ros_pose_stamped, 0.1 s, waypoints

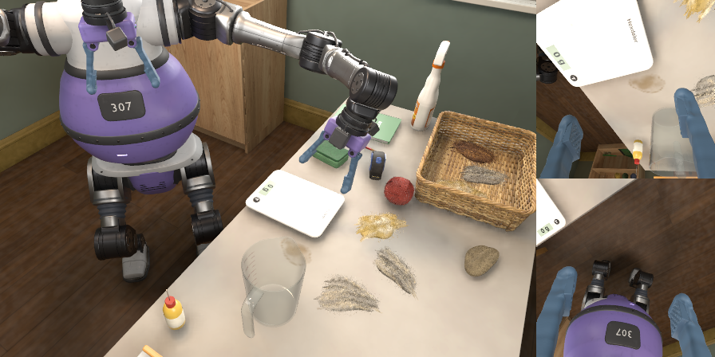R 441 66 386, 0 0 -100, 0 -100 0, 100. L 546 451 180, 1 -36 -93, 78 59 -22, 100. Camera 1153 185 741, -73 16 -67, 22 98 0
right_pose: {position: {x: 0.4405, y: 0.0662, z: 0.3865}, orientation: {x: 1.000, y: 0.000, z: 0.001, w: 0.000}}
right_gripper: {position: 0.1000}
left_pose: {position: {x: 0.5464, y: 0.4514, z: 0.1802}, orientation: {x: 0.421, y: 0.888, z: -0.165, w: 0.085}}
left_gripper: {position: 0.1000}

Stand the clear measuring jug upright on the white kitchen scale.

right_pose: {position: {x: 0.4404, y: 0.0661, z: 0.3867}, orientation: {x: 1.000, y: -0.001, z: 0.001, w: 0.000}}
left_pose: {position: {x: 0.6019, y: 0.3813, z: 0.1821}, orientation: {x: 0.504, y: 0.855, z: -0.096, w: 0.071}}
